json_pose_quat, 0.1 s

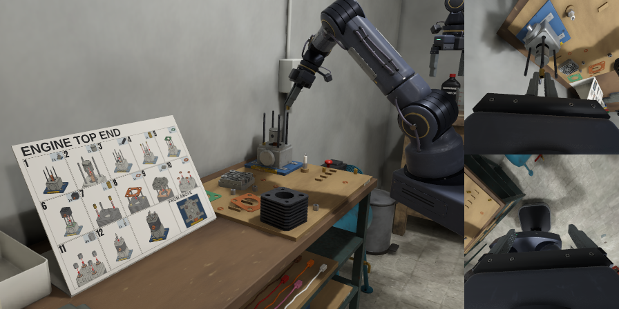R 341 -125 1209, 0 0 -100, 0 -100 0, 110. L 543 360 1100, 7 47 -88, -99 15 0, 11. Base. Camera -724 959 1298, 92 -28 -27, -29 -96 0
{"right": {"position": [0.341, -0.125, 1.209], "rotation": [0.000, 1.000, 0.000, -0.001], "gripper": 0.110}, "left": {"position": [0.543, 0.360, 1.100], "rotation": [0.185, -0.632, 0.736, 0.158], "gripper": 0.011}, "base": [0.000, 0.000, 0.000]}

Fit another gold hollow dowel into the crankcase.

{"left": {"position": [0.543, 0.360, 1.097], "gripper": 0.000}}
